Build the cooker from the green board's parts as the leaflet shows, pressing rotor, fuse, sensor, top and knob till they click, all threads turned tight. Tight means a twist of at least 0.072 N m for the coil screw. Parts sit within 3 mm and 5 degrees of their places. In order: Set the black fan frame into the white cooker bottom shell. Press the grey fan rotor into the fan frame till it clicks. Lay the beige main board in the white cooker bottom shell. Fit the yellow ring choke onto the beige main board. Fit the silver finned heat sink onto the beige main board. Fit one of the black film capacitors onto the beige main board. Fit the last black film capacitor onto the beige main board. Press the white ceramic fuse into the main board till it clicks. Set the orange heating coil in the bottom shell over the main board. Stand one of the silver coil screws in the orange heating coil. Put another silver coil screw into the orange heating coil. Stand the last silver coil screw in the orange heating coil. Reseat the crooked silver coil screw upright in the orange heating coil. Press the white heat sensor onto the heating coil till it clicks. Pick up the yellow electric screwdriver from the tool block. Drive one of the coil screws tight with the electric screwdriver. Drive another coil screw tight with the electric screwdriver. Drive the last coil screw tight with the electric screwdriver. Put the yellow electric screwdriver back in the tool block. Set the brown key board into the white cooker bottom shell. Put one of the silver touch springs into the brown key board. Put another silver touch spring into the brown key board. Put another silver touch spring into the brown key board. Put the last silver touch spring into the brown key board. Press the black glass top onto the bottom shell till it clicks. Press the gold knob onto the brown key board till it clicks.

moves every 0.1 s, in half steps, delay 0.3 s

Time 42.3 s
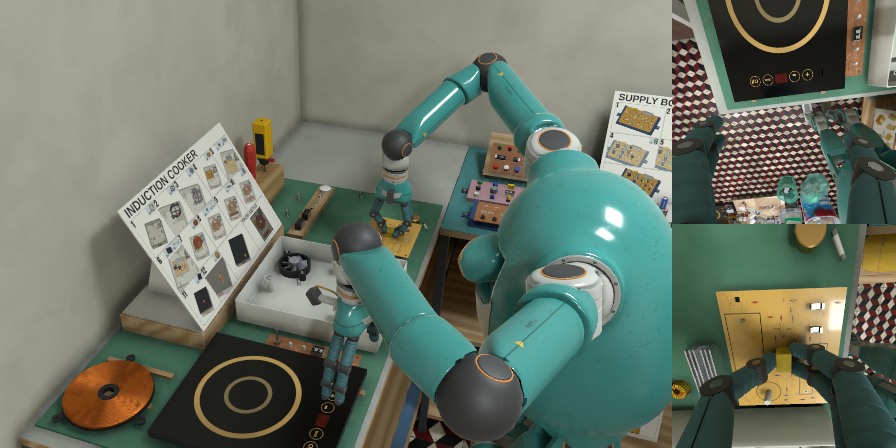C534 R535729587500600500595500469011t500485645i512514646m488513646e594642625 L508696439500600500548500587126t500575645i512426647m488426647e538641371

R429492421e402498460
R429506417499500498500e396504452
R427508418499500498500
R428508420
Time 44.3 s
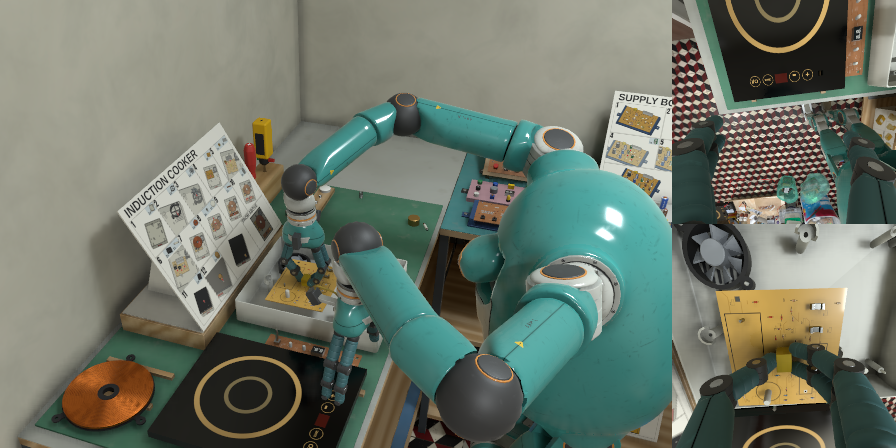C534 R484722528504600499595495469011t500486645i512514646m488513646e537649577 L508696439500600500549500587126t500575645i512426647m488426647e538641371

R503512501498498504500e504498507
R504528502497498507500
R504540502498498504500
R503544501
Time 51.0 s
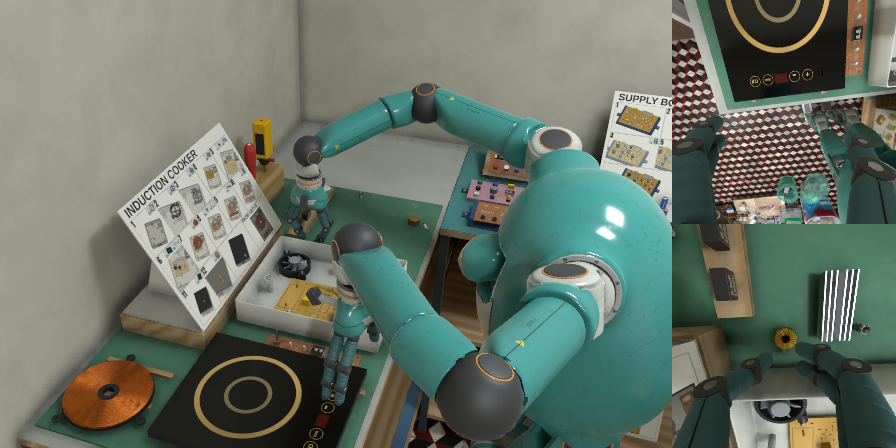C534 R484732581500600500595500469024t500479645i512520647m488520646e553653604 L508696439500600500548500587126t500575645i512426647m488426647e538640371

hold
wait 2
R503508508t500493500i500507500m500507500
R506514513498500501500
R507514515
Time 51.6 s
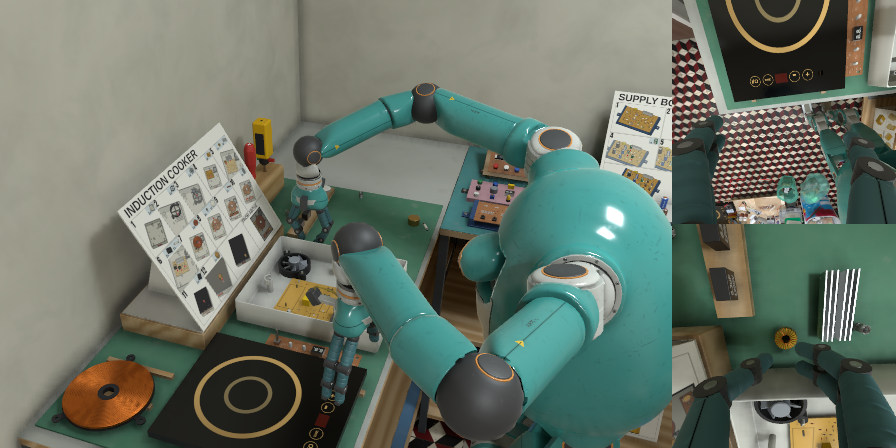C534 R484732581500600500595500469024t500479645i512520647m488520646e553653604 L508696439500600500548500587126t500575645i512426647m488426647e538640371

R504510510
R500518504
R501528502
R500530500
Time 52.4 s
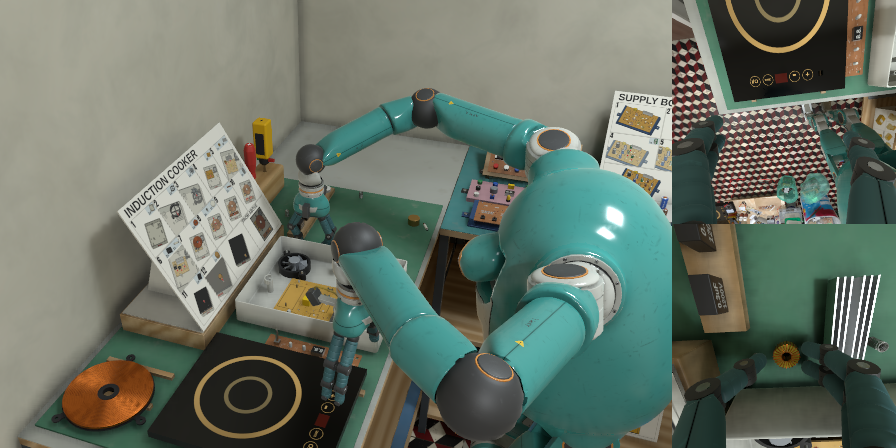C534 R485740584500600499595500469037t500472645i512527647m488527646e554657605 L508696439500600500548500587126t500575645i512426647m488426647e538640371

hold
Rt500505500i500496500m500496500
hold
hold
Rt500505500i500496500m500496500
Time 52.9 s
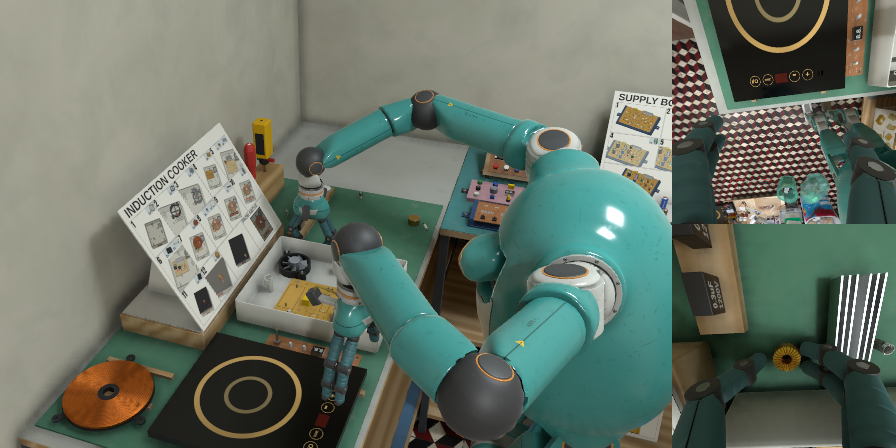C534 R485741584500600500595500469037t500472645i512526646m488527646e554658604 L508696439500600500548500587126t500575645i512426647m488426647e538640371

Rt500505500i500495500m500496500
Rt500505500m500496500
Rt500506500m500496500
Rt500501500i500495500m500501500
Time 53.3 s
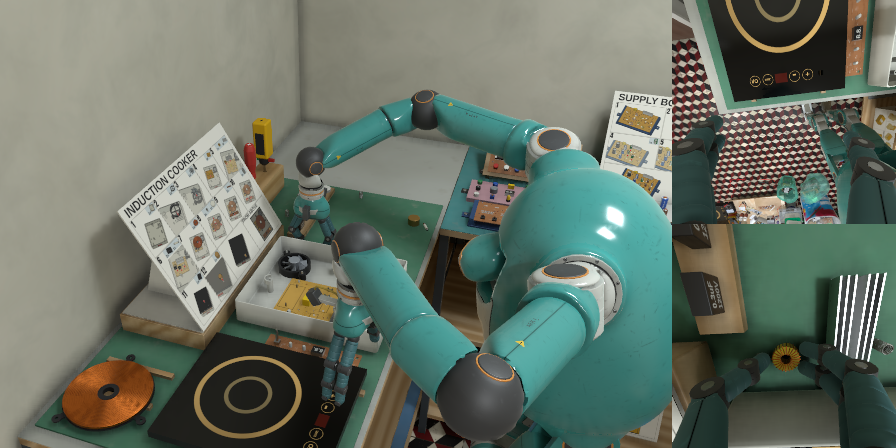C534 R485741584500600500595500469029t500477646i512525647m488522646e554658604 L508696439500600500548500587126t500575645i512426647m488426647e538640371

Ri500498500
Rt500506498i500496499m500496499
Rt500511496i500493498m500491498
Rt500515494i500490497m500489497
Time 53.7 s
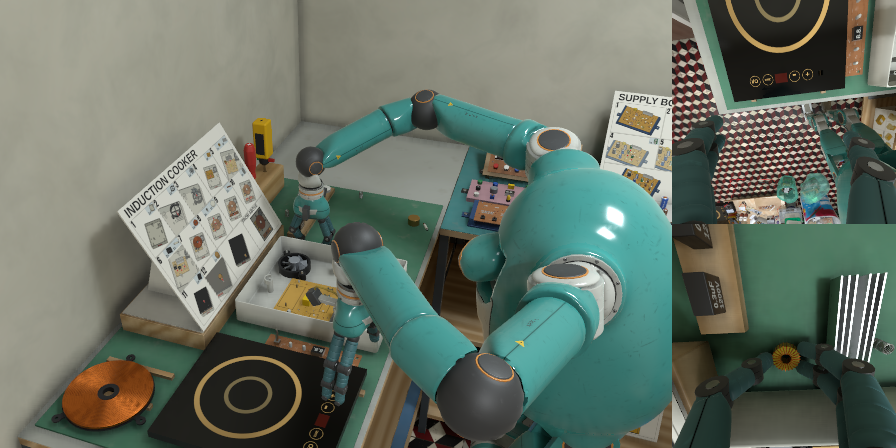C534 R485741584500600500595500469025t500479646i512523647m488521647e554658604 L508696439500600500548500587126t500575645i512426647m488426647e538640371

R500486500
R500454500t500513495i500489497m500490497
R498418501
R498400497
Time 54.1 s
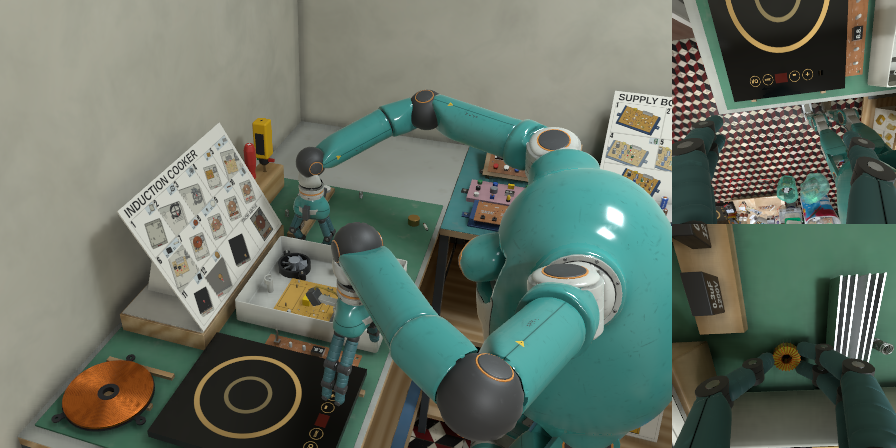C534 R485741584500600500595500469022t500482645i512522646m488520646e554658604 L508696439500600500548500587126t500575645i512426647m488426647e538640371

R496414472500498500500
R489454429499492498500
R481486398501488497500e459488453
R478498389501488497500e452494443
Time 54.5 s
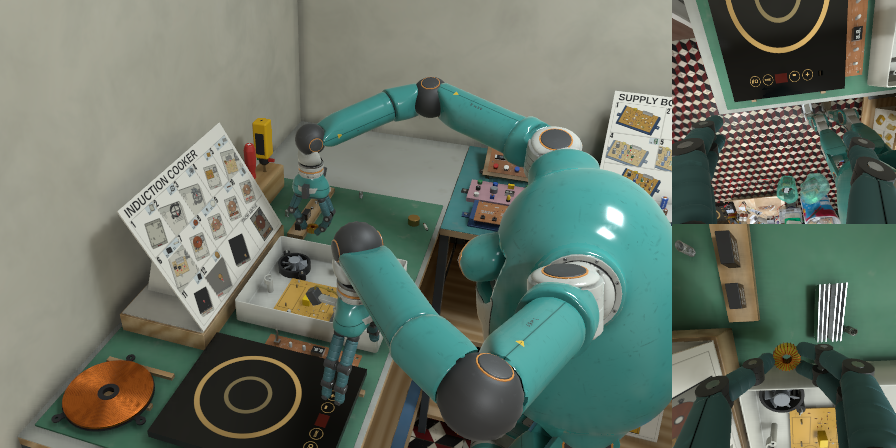C534 R485722582499600499595500469022t500482645i512522646m488520646e556649605 L508696439500600500548500587126t500575645i512426647m488426647e538640371

R480498390499488498500
R481500391499486498500
R480500390499486498500
R480500390499488498500
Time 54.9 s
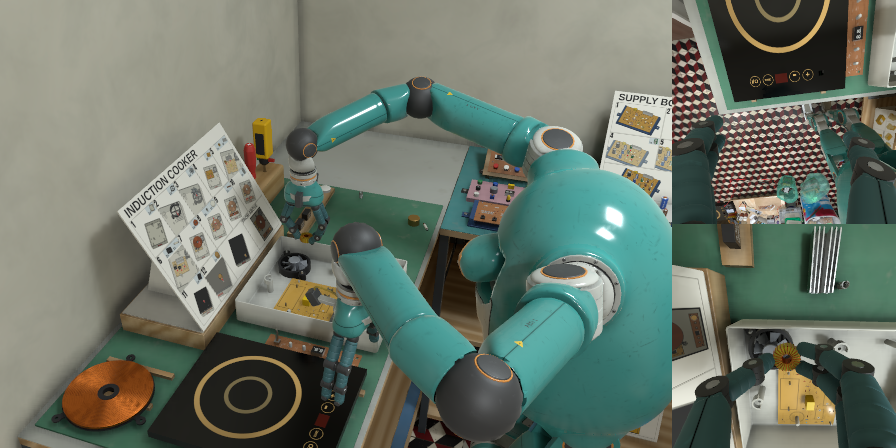C534 R481720559501600499597499477022t500482645i512522646m488520646e546647594 L508696439500600500548500587126t500575645i512426647m488426647e538640371

R480500390499488498500
R479500391499488498500
R481506398500488500500
R485516415500490500500
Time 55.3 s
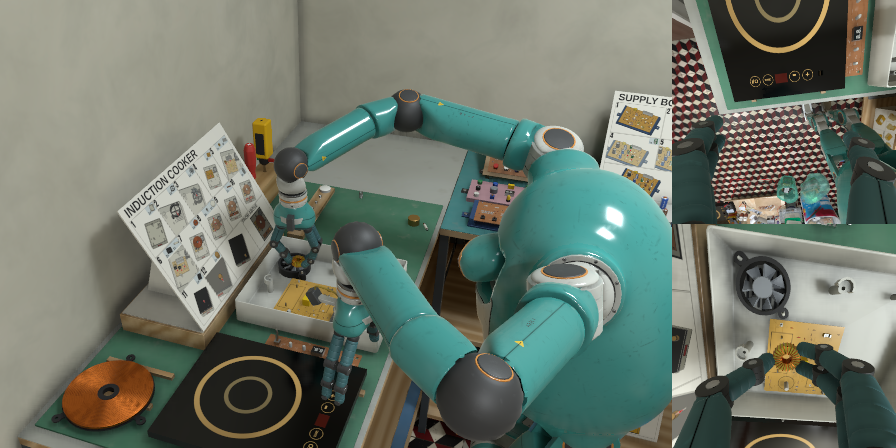C534 R478720538503600499599497486022t500482645i512522646m488520646e539649582 L508696439500600500548500587126t500575645i512426647m488426647e538640371

R491532444
R495550477
R498554497
R499540503
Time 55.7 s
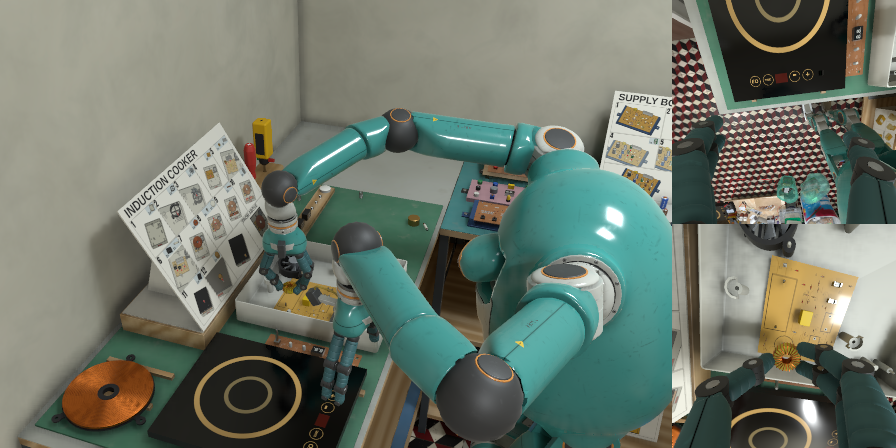C534 R474722518504600500600496494022t500482645i512522646m488520646e533652564 L508696439500600500548500587126t500575645i512426647m488426647e538640371

R500522500
R500510500
hold
Rt500512496m500489496
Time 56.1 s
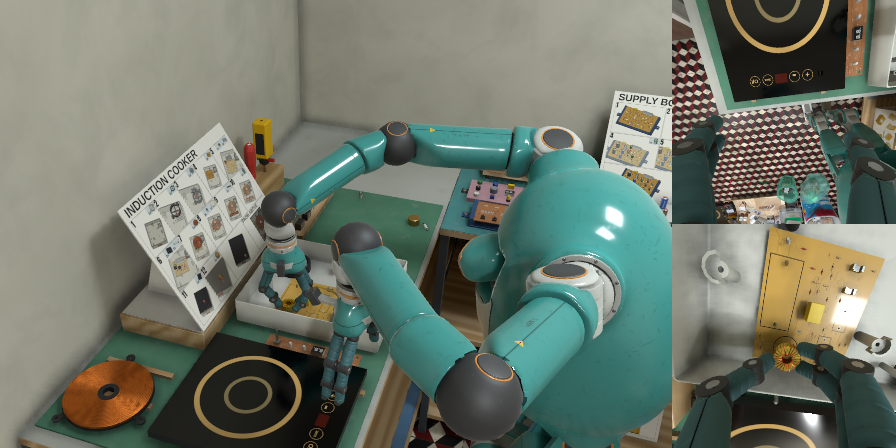C534 R474732517503600499600497494022t500482645i512522646m488520646e532658560 L508696439500600500548500587126t500575645i512426647m488426647e538640371

hold
R500500500
hold
hold
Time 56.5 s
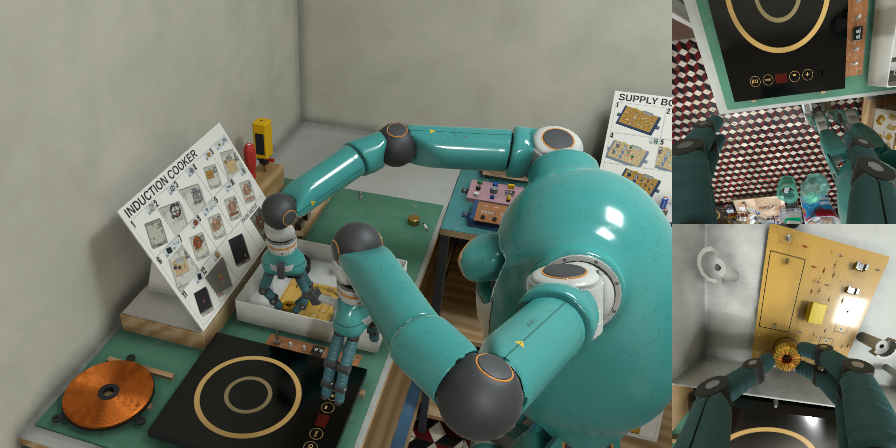C534 R474732517503600499600497494022t500481645i512522646m488519646e532659560 L508696439500600500548500587126t500575645i512426647m488426647e538640371

R500500500501500497500
R499500498502500496500
R499502498
R501506497502498499500
R500510500
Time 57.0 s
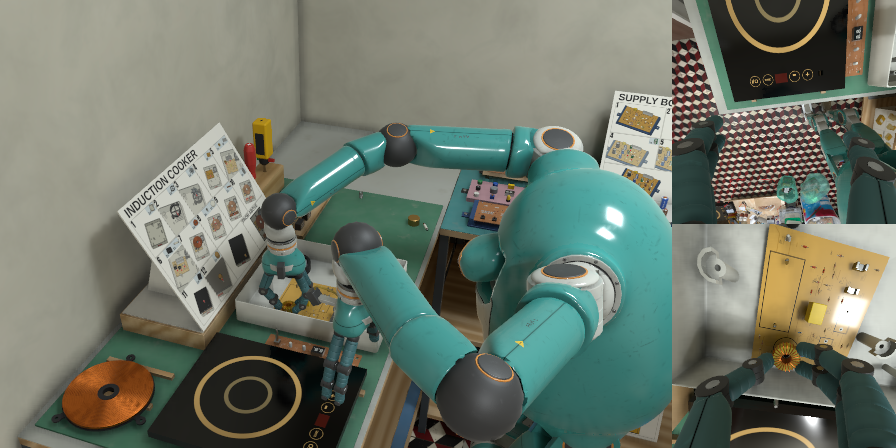C534 R474732517504600500600496494022t500481645i512521646m488519646e532659560 L508696439500600500548500587126t500575645i512426647m488426647e538640371

R500510500
R500510500
R500510500
R500510500
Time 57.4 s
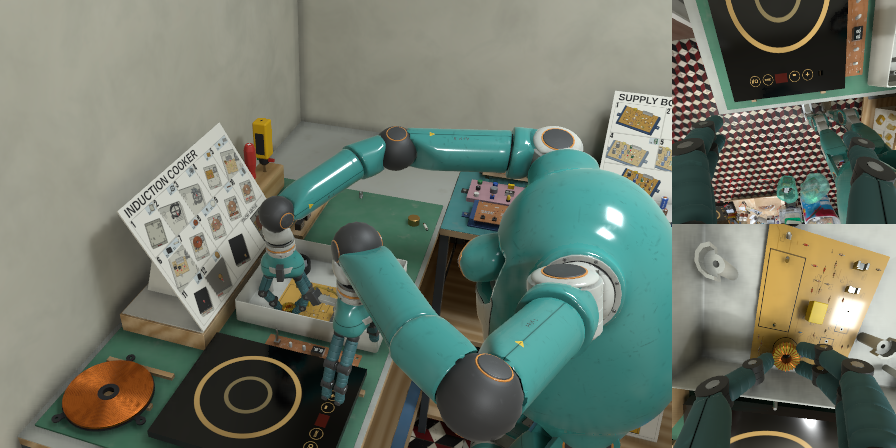C534 R474734516505600501600495495022t500481645i512521646m488519646e532660558 L508696439500600500548500587126t500575645i512426647m488426647e538640371

R500508500
R500510500
R500510500
R500508500
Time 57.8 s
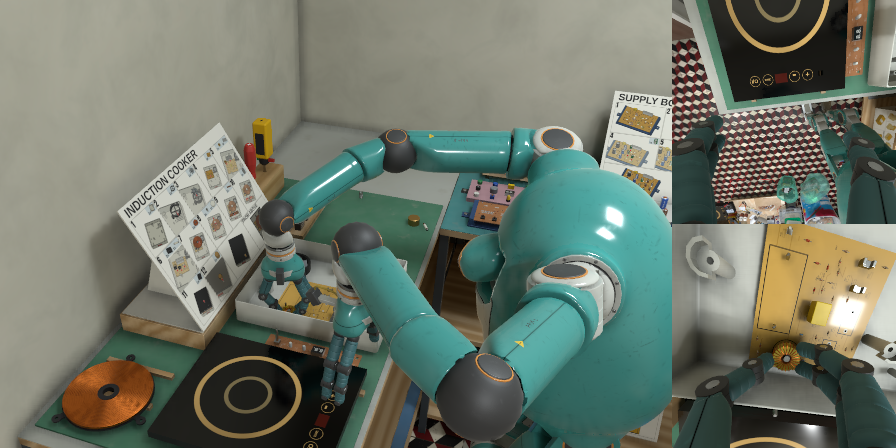C534 R474736516505600501600495494022t500481645i512521646m488519646e532661557 L508696439500600500548500587126t500575645i512426647m488426647e538640371

R500500500
hold
hold
hold
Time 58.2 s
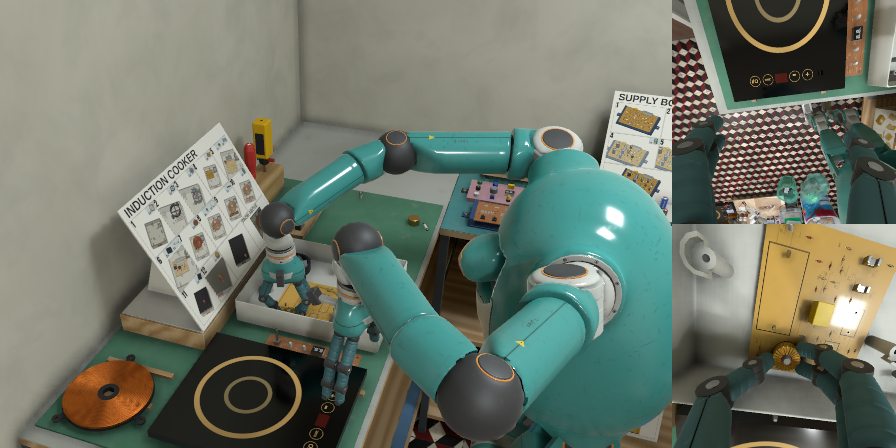C534 R474737516505600501600495494022t500481645i512521646m488519646e532662557 L508696439500600500548500587126t500575645i512426647m488426647e538640371

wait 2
Rt500507498i500494498m500495498
Rt500501500i500499500m500499500
Rt500499500i500501500m500501500
Rt500497500i500503500m500502500
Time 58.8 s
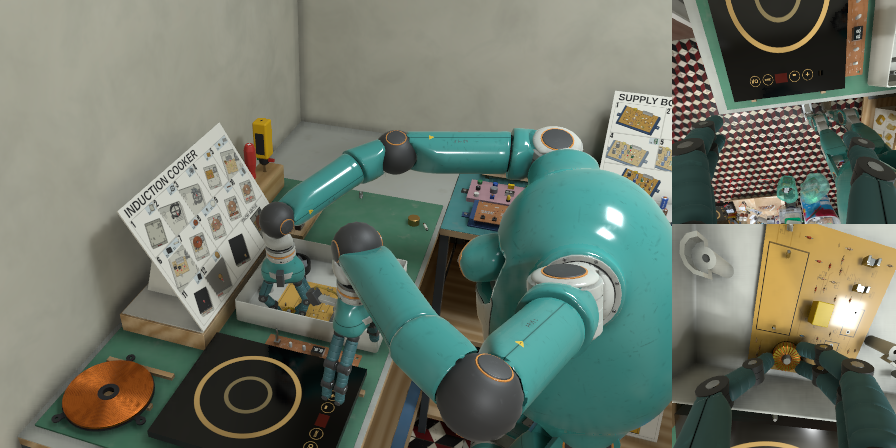C534 R474737516505600501600495494022t500481645i512521646m488519646e532662557 L508696439500600500548500587126t500575645i512426647m488426647e538640371

Rt500496500i500504500m500503500
Rt500493500i500504500m500505500
Rt500493500
Rt500493500i500500499
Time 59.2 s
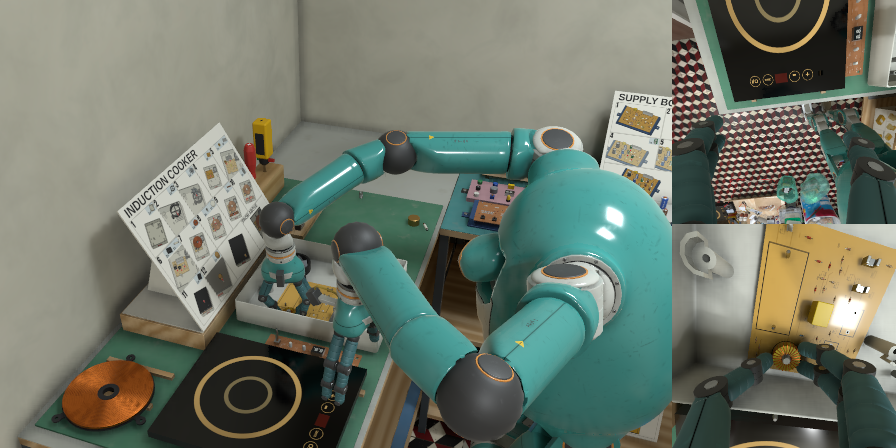C534 R474737516505600501600495494026t500479645i512524647m488521646e532662557 L508696439500600500548500587126t500575645i512426647m488426647e538640371

Rt500495500i500499500m500501500
hold
R500486500
R500454500
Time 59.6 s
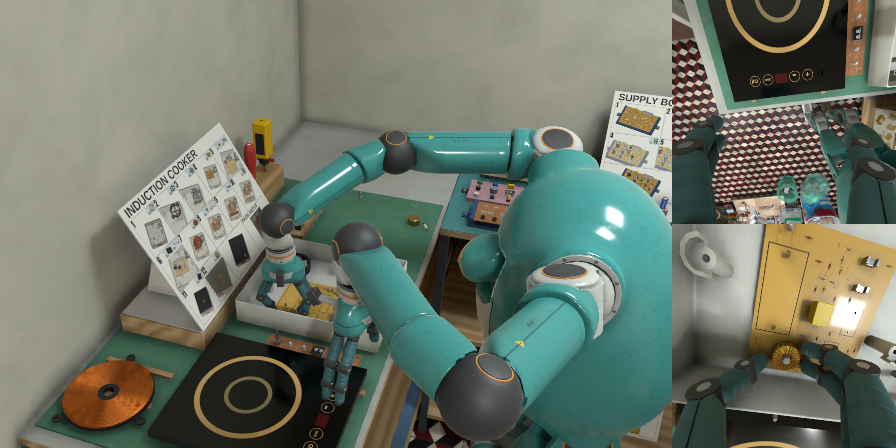C534 R474737516505600501600495494036t500473645i512526646m488526646e532662557 L508696439500600500548500587126t500575645i512426647m488426647e538640371

R499424510500498500500t500501500
R496410528500494500500t500502500
R492420548500474500500
R488450567497438499500t500502500
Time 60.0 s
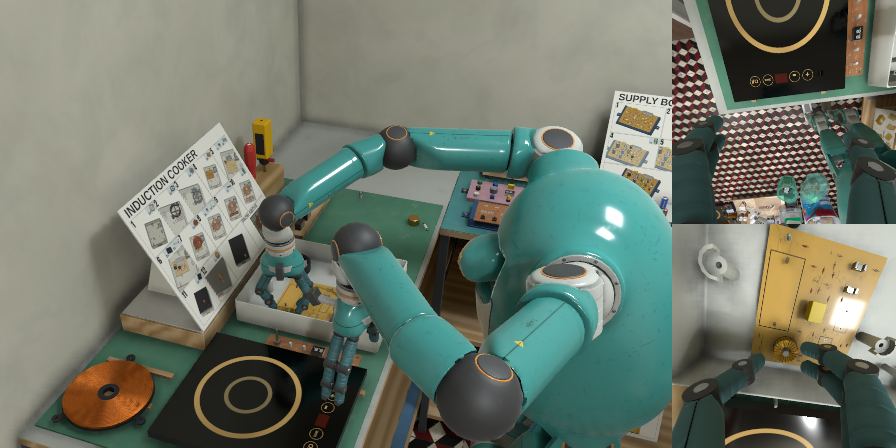C534 R474730517505600501600495495038t500470645i512526647m488526646e532659558 L508696439500600500548500587126t500575645i512426647m488426647e538640371

R487480584496414500500
R487496600497406502500
R493502606497402502500
R501504603498402501500
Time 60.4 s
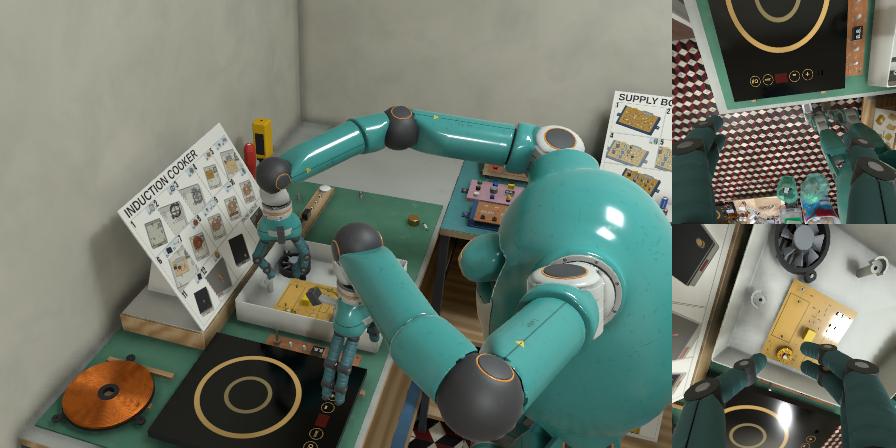C534 R472716528505600501597495525036t500473645i512526647m488526646e533651564 L508696439500600500548500587126t500575645i512426647m488426647e538640371

R511504600499404503500
R523504597497404502500
R533504595498402501500
R543502591499402503500
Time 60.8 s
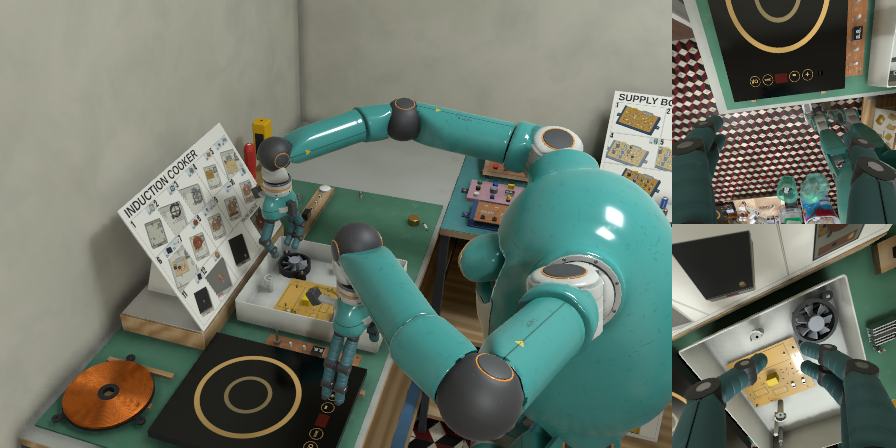C534 R471717550503600501557497582035t500473645i512526647m488526646e537652577 L508696439500600500548500587126t500575645i512426647m488426647e538640371

R553502585499402503500
R565504582498404501500
R575504578500404500500
R583504573500404500500e583486573
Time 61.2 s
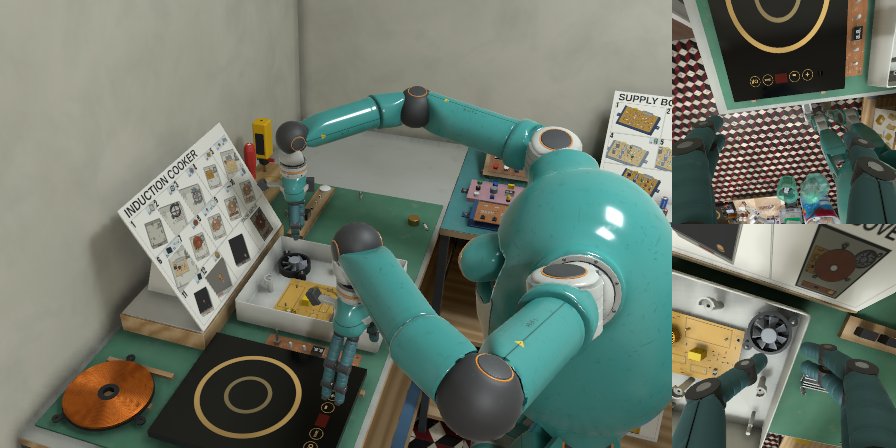C534 R478717570501600501489499599035t500473645i512526647m488526646e546652595 L508696439500600500548500587126t500575645i512426647m488426647e538640371

R584508566500404500500
R577514558500408500500
R559526545498430501500
R541550531500464500500
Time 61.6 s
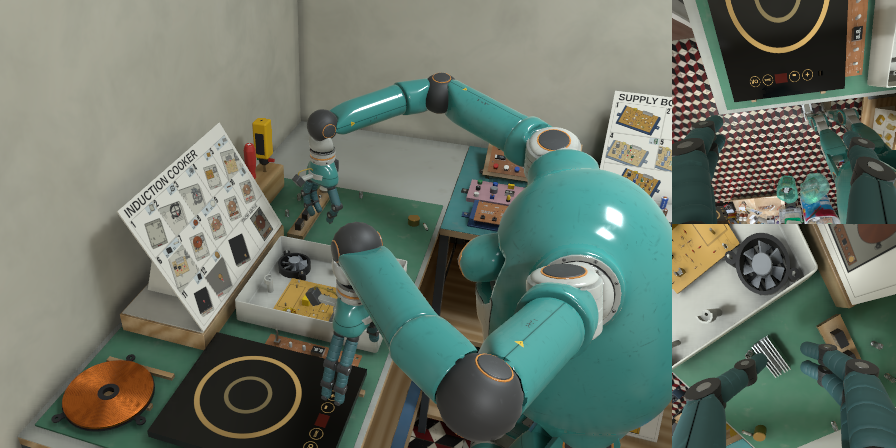C534 R495718587500600501427500568035t500473645i512526647m488526646e562650612 L508696439500600500548500587126t500575645i512426647m488426647e538640371

R522558517
R509542506
R501522502
R499510498
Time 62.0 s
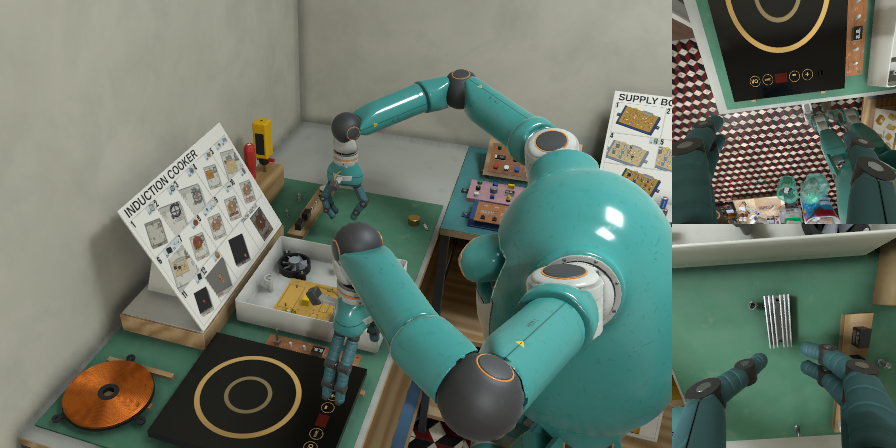C534 R506728596499600500405499532035t500473645i512526647m488526646e576653621 L508696439500600500548500587126t500575645i512426647m488426647e538641371

R500504500
R500502500
hold
hold
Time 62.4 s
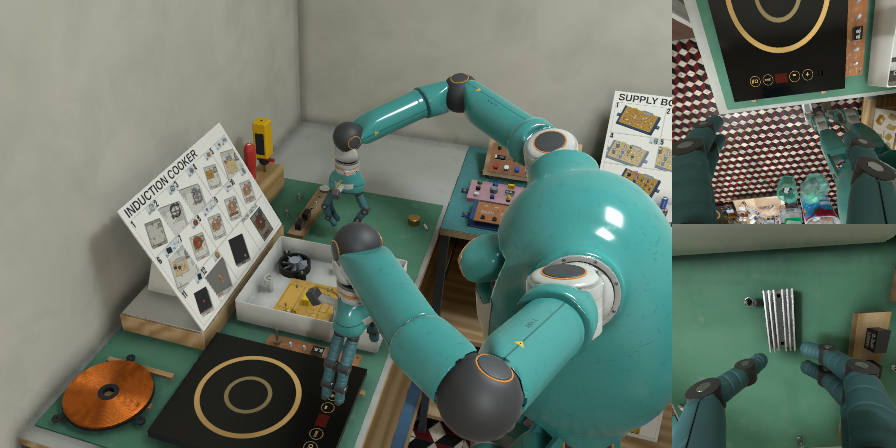C534 R506731596500600500405500533035t500473645i512526647m488526646e576654621 L508696439500600500548500587126t500575645i512426647m488426647e538640371

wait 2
R497514488500498500500t500494500i500506500m500506500
R495528477499496498500
R494534480499496498500
R496530490
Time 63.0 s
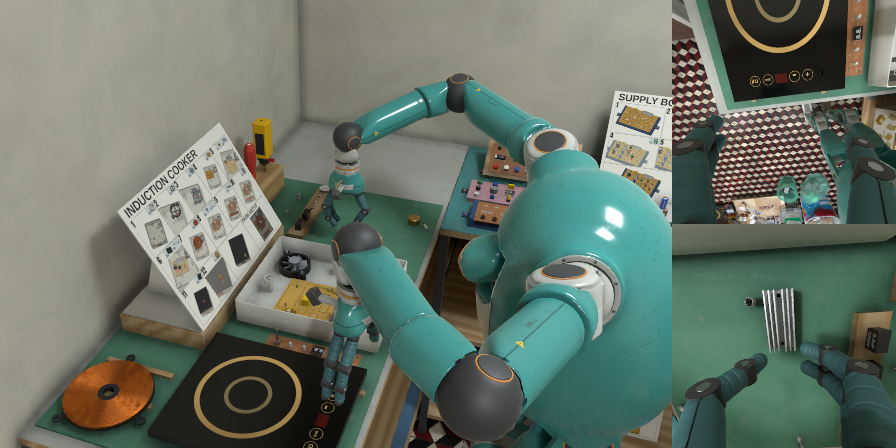C534 R506731596499600500406499533035t500473645i512526647m488526646e576654621 L508696439500600500548500587126t500575645i512426647m488426647e538641371

R501526497
R502520499
R500512500
hold
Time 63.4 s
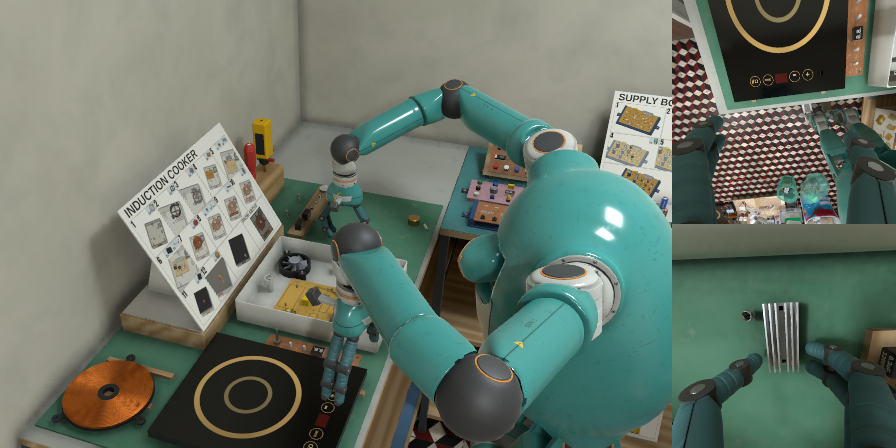C534 R506738592500600500405500531047t500467645i512532647m488532647e573658620 L508696439500600500549500587126t500575645i512426647m488426647e538641371

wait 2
Rt500504500i500495500m500495500
hold
Rt500504500i500495500m500495500
Rt500504500i500495500m500495500
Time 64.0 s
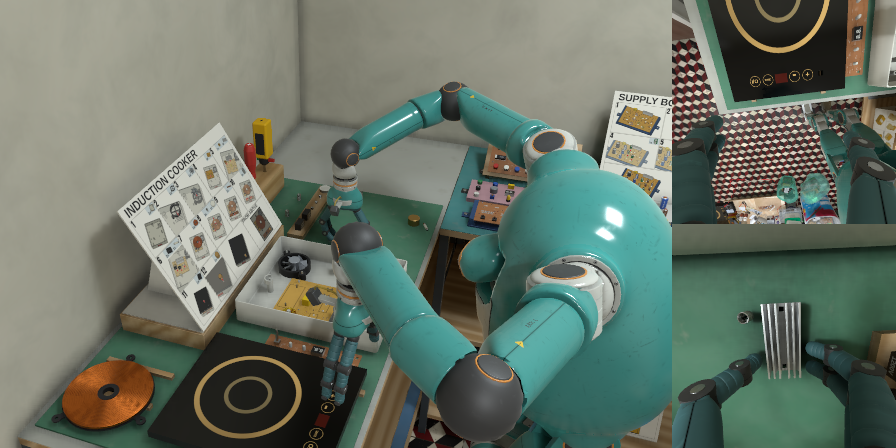C534 R506740592500600500405500531047t500467645i512532647m488532647e573659619 L508696439500600500548500587126t500575645i512426647m488426647e538640371

Rt500504500i500495500m500495500
Rt500504500i500495500m500495500
Rt500501500i500494500m500495500
Rt500505499i500496499m500496499
